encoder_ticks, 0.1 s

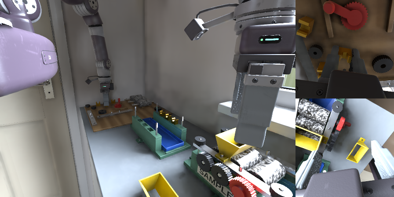R joints 19 25 24 105 1 25 35, 401 -302 212, 0 0 -100, -81 -58 0, 94. L joints 39 48 40 80 0 11 -54, 347 417 36, 0 0 -100, -28 -96 0, 23. Torso joints 881. Base. Camera 177 -414 304, 45 85 -28, 88 -47 0
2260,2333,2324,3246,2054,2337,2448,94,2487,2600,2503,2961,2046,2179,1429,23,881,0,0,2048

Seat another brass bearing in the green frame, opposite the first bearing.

2261,2333,2324,3246,2054,2337,2447,94,2456,2559,2515,2999,2044,2169,1476,0,881,0,0,2048
